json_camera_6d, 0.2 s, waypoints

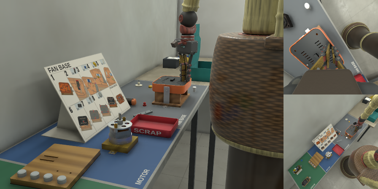R 215 -82 1390, 1 96 26, 60 21 -77, 7. Base. Camera 414, 0 -96 -27
{"arm": {"position": [0.215, -0.082, 1.390], "rotation": [0.796, -0.164, 0.582, 0.605, 0.206, -0.769], "gripper": 0.007}, "base": [0.000, 0.000, 0.000]}

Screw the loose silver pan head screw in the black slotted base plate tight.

{"arm": {"position": [0.216, -0.081, 1.388], "rotation": [0.961, -0.079, 0.264, 0.276, 0.256, -0.926], "gripper": 0.000}, "base": [0.000, 0.000, 0.000]}
